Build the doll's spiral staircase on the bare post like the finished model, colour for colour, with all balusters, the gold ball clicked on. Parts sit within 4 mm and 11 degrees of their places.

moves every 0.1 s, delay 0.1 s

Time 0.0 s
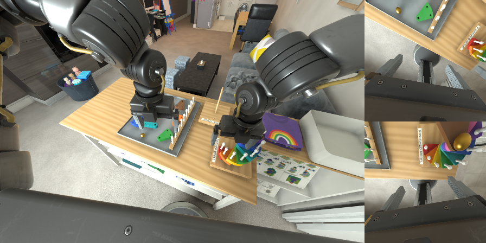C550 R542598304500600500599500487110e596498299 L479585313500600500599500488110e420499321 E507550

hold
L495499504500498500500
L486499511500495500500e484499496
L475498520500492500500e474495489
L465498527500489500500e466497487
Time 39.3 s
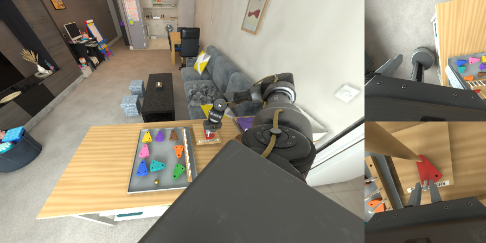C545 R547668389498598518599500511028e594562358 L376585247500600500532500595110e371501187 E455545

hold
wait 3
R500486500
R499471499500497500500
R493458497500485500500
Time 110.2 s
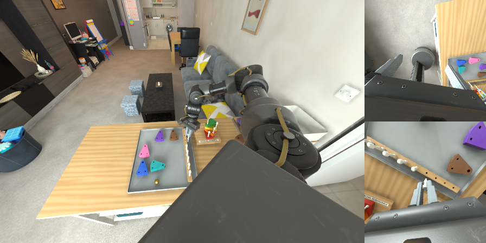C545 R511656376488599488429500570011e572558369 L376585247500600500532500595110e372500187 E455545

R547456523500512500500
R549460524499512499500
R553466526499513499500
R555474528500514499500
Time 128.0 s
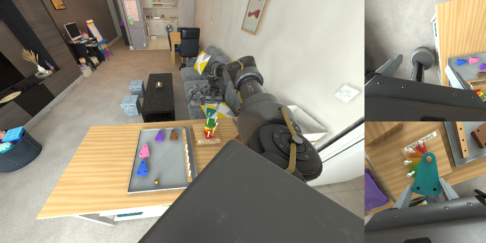C545 R552644418499599483400500508067e561553372 L376585247500600500532500595110e372500187 E455545

R500516500
R500515500
R500515500
R500515500
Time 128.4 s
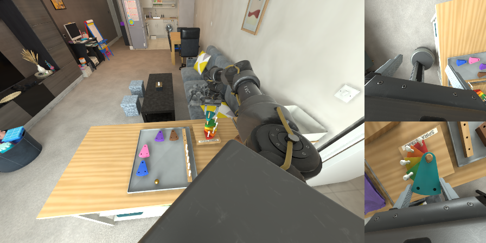C545 R552651417499598483400500508067e560557372 L376585247500600500532500595110e372501187 E455545

R500515500
R500515501
R500514500
R500513500
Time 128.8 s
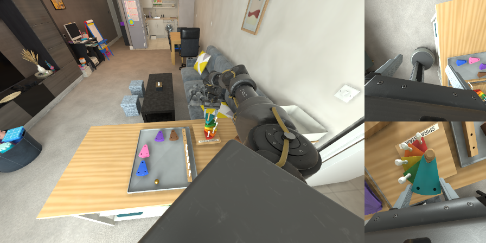C545 R552657418498598483400500508067e558561372 L376585247500600500532500595110e372500187 E455545

R500509500
R500505500
R500502500
R500501500500500500515
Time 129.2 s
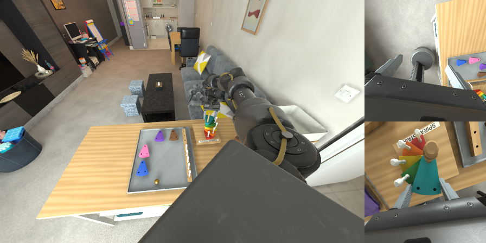C545 R552661417498599483400500508067e557564372 L376585247500600500532500595110e372500186 E455545

hold
hold
hold
hold
hold
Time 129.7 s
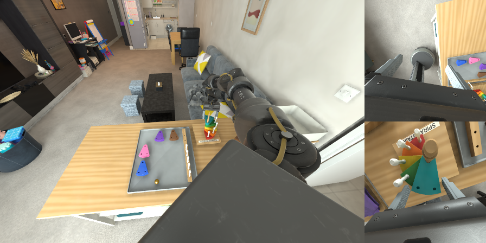C545 R552661418498598483400500508082e556564372 L376585247500600500532500595110e372501186 E455545

R500486500
R500472500
R497458496500501500500
R493451490500502500500
